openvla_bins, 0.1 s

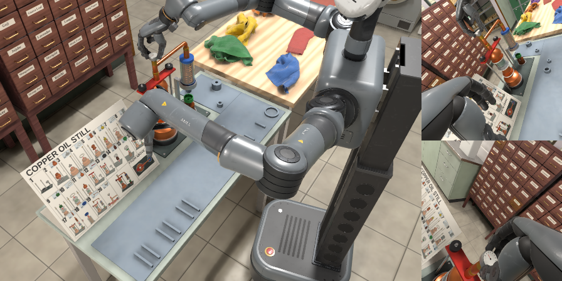R -193 -288 1293, 0 69 72, -98 -15 14, 23, tips 18 26 123, 25 66 124, 6 64 124, -14 42 57. L -185 7 1122, 0 67 74, 29 71 -64, 56, tips 17 -11 124, 27 -83 125, 6 -83 125, -13 -40 67. Base. Camera 1956, 0 -67 -74

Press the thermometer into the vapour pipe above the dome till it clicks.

128 128 128 128 128 128 21 128 128 128 128 128 128 128 128 128 128 128 128 128 128 128 128 128 128 148 128 128 128 128 128 128 128 128 128 128 128 128 128 128 128
